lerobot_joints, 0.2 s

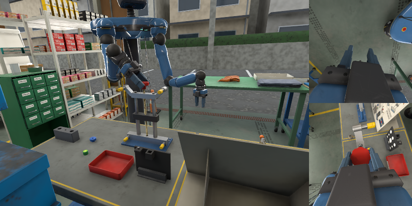R joints 0 45 81 32 -93 -38, 743 -94 1065, 46 54 -71, 76 -65 1, 52. L joints 25 12 98 0 -108 -88, 471 397 801, 3 2 -100, -89 -46 -3, 44. Torso joints 633. Base. Camera 1529 -276 1231, -91 27 -31, 29 95 -4
{"right_j1.pos": -0.2, "right_j2.pos": 44.9, "right_j3.pos": 81.3, "right_j4.pos": 32.4, "right_j5.pos": -92.6, "right_j6.pos": -38.2, "right_grip.pos": 56, "left_j1.pos": 24.9, "left_j2.pos": 12.2, "left_j3.pos": 97.9, "left_j4.pos": -0.1, "left_j5.pos": -108.2, "left_j6.pos": -87.6, "left_grip.pos": 47, "t1.pos": 633.0, "forward.pos": 0.0, "left.pos": 0.0, "turn_left.pos": 0.0}

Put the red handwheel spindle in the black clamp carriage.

{"right_j1.pos": -0.2, "right_j2.pos": 44.5, "right_j3.pos": 81.1, "right_j4.pos": 32.7, "right_j5.pos": -92.6, "right_j6.pos": -38.1, "right_grip.pos": 45, "left_j1.pos": 25.0, "left_j2.pos": 12.1, "left_j3.pos": 98.1, "left_j4.pos": -0.1, "left_j5.pos": -108.2, "left_j6.pos": -87.7, "left_grip.pos": 47, "t1.pos": 632.9, "forward.pos": 0.0, "left.pos": 0.1, "turn_left.pos": 0.0}
